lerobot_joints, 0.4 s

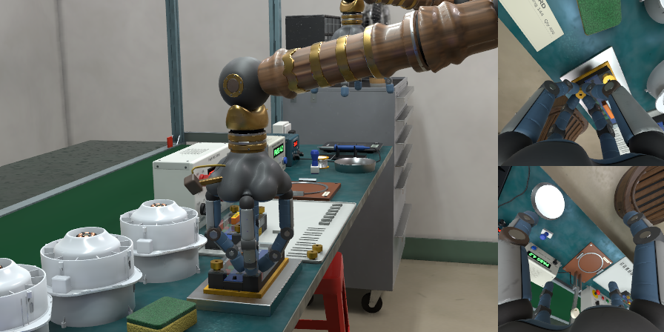R joints 64 89 -84 112 91 -96 -42, 621 -347 276, 0 0 -100, 0 100 0, 195, tips 0 -110 179, 109 0 179, 0 109 179, -109 0 179. L joints 79 83 -102 88 83 -78 -155, 607 642 76, 0 0 -100, 97 26 0, 14, tips 0 16 178, 17 -1 178, -1 -18 178, -17 0 178. Torso joints 290. Base. Camera 272 1627 426, 32 -93 -18, -95 -32 -3
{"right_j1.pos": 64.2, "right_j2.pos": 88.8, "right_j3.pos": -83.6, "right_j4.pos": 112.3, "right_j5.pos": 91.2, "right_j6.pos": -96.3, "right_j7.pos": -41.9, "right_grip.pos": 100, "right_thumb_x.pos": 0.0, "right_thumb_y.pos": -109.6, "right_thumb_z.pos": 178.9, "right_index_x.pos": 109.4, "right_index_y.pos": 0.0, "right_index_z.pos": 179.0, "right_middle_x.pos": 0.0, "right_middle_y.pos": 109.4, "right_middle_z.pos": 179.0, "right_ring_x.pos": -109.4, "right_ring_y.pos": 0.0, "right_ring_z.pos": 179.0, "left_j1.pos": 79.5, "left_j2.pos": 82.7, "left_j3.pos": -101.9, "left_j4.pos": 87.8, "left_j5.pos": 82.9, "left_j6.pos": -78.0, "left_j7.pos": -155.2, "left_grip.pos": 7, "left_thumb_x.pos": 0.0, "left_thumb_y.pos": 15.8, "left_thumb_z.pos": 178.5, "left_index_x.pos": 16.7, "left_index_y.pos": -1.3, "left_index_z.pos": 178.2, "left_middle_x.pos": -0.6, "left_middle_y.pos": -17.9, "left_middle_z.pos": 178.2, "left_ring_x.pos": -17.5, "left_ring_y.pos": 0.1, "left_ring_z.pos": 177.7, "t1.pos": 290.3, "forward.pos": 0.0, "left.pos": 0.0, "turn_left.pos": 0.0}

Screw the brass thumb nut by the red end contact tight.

{"right_j1.pos": 64.2, "right_j2.pos": 88.8, "right_j3.pos": -83.5, "right_j4.pos": 112.3, "right_j5.pos": 91.3, "right_j6.pos": -96.3, "right_j7.pos": -41.9, "right_grip.pos": 100, "right_thumb_x.pos": 0.0, "right_thumb_y.pos": -109.6, "right_thumb_z.pos": 178.9, "right_index_x.pos": 109.4, "right_index_y.pos": 0.0, "right_index_z.pos": 179.0, "right_middle_x.pos": 0.0, "right_middle_y.pos": 109.4, "right_middle_z.pos": 179.0, "right_ring_x.pos": -109.4, "right_ring_y.pos": 0.0, "right_ring_z.pos": 179.0, "left_j1.pos": 79.7, "left_j2.pos": 83.1, "left_j3.pos": -102.2, "left_j4.pos": 87.8, "left_j5.pos": 83.6, "left_j6.pos": -77.4, "left_j7.pos": -165.0, "left_grip.pos": 0, "left_thumb_x.pos": 0.0, "left_thumb_y.pos": 7.1, "left_thumb_z.pos": 173.5, "left_index_x.pos": 8.6, "left_index_y.pos": -0.3, "left_index_z.pos": 174.1, "left_middle_x.pos": -0.2, "left_middle_y.pos": -7.9, "left_middle_z.pos": 173.7, "left_ring_x.pos": -10.6, "left_ring_y.pos": -0.9, "left_ring_z.pos": 174.7, "t1.pos": 289.8, "forward.pos": 0.0, "left.pos": -0.2, "turn_left.pos": 0.0}
